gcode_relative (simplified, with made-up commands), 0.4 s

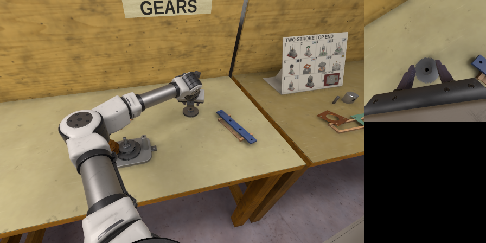R 840 -328 60, 52 -28 -81, -48 -88 0, 52. Base. Camera 246 -32 555, 67 -28 -68, -39 -92 0

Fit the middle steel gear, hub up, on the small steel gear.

G91 G1 X0.1 Y0.0 Z-23.4
